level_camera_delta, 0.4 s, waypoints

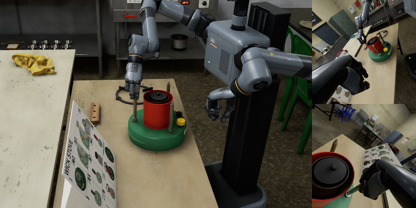R -59 774 1389, -3 100 -3, -12 -3 -99, 4, tips 17 35 123, 24 55 124, 6 56 124, -14 43 57. L 235 660 1056, -2 100 0, 80 1 -60, 10, tips 16 -34 124, 25 -60 125, 6 -59 125, -13 -40 66. Camera 976, 2 51 86, 100 -4 0

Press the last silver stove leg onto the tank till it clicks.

R499495501502500498496t504527489i499487494m500487493r500500500 L498501498500500500500t500500500i500500500m500500500r500500500
